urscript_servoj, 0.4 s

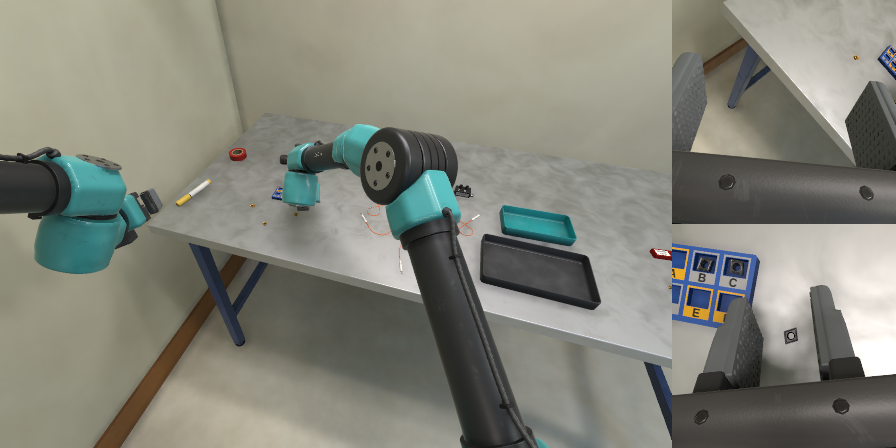R joints -13 60 70 96 -28 82, 832 -56 31, 74 -9 -67, -12 -99 0, 34. L joints -6 11 122 51 -27 132, 579 293 247, 88 10 -47, 21 -96 18, 94. Camera 51 -14 655, 71 -13 -69, -17 -98 0
servoj([-0.2226, 1.0466, 1.2139, 1.6758, -0.4922, 1.4227]) # right
rq_move(162) # right
servoj([-0.1125, 0.1955, 2.1295, 0.8910, -0.4703, 2.2976]) # left
rq_move(0) # left

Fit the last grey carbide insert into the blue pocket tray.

servoj([-0.2203, 1.0583, 1.2124, 1.6554, -0.4893, 1.4420]) # right
rq_move(178) # right
